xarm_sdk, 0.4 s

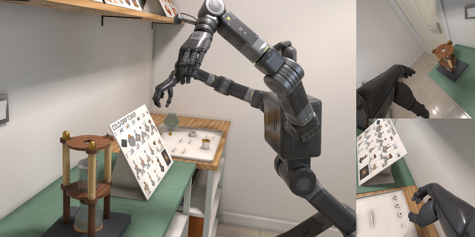R 584 -278 229, 4 1 -100, 89 46 4, 30, tips 15 25 124, 24 69 125, 6 69 125, -10 40 66, -21 39 60. L 520 481 468, 0 0 -100, -47 -88 0, 96, tips 15 12 123, 21 -106 124, 4 -106 125, -13 -107 122, -28 -104 102. Base. Camera 596 1558 597, -5 -97 -23, -100 4 6
right.set_servo_cartesian([584.1, -277.9, 229.3, 177.5, 0.6, 117.5])
right.set_gripper_position(264)
right.move_thumb(14.9, 24.6, 124.1)
right.move_index(23.7, 69.4, 125.1)
right.move_middle(6.1, 69.3, 125.3)
right.move_ring(-9.9, 40.3, 66.0)
right.move_little(-21.1, 39.3, 59.6)
left.set_servo_cartesian([519.6, 480.5, 467.6, -179.8, -0.1, -28.2])
left.set_gripper_position(850)
left.move_thumb(15.1, 12.0, 123.1)
left.move_index(21.1, -105.7, 124.2)
left.move_middle(4.0, -106.2, 125.3)
left.move_ring(-12.5, -106.9, 121.5)
left.move_little(-28.1, -104.4, 102.2)
base.move(0.0, 0.0, 0.0)

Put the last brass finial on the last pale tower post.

right.set_servo_cartesian([562.4, -370.4, 184.6, 177.9, 0.1, 117.5])
right.move_thumb(14.9, 24.7, 124.1)
right.move_index(23.4, 69.9, 125.9)
right.move_ring(-9.9, 40.4, 65.9)
right.move_little(-21.7, 39.0, 59.6)
left.set_servo_cartesian([519.3, 480.4, 467.4, -179.9, -0.1, -28.2])
base.move(0.0, -0.1, 0.0)
